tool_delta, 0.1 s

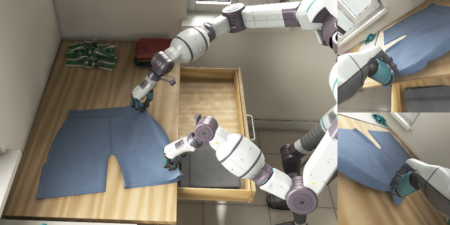R -109 1450 1351, 0 100 0, -88 0 -47, 0, tips 20 53 151, 29 67 154, 6 68 153. L 39 1445 1025, 0 100 0, 97 0 26, 0, tips 24 -52 151, 34 -69 154, 6 -66 152. Base. Camera 1618, 1 74 67, 100 -1 0

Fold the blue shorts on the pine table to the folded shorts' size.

R506489499t506525488i500482492m501492497 L497508496500500501501t501476489i496520491m500506497 B500500500
